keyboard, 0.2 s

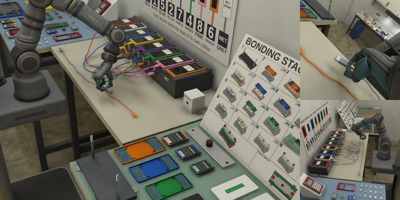R -159 754 1251, 17 98 -13, -76 5 -65, 0, tips 15 32 90, 16 44 91, 6 37 53. Base. Camera 802, 1 54 84, 100 -2 0

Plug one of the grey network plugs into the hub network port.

> d20 r9 w2 q11
